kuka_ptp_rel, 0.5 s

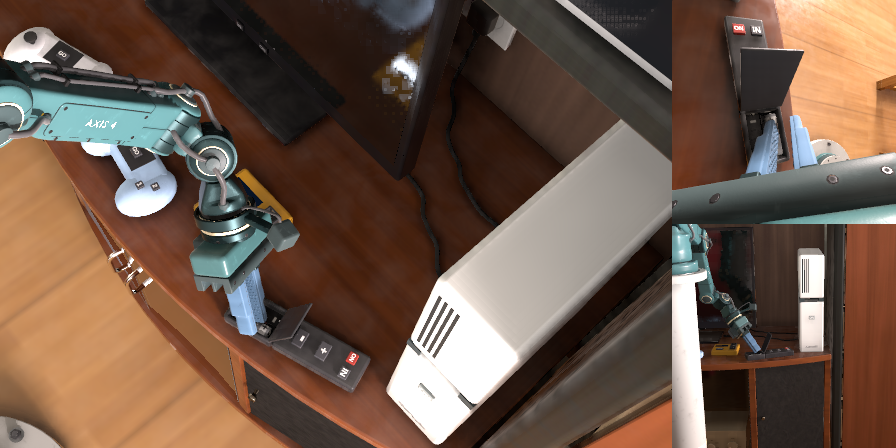R joints -1 101 48 48 39 36, 482 -165 41, -25 -58 -78, -83 -28 48, 16. Camera 297 -433 1008, 32 28 -91, 74 -67 6

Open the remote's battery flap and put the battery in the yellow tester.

PTP_REL {A1 -0.07, A2 1.41, A3 -2.41, A4 0.61, A5 0.71, A6 -0.91}
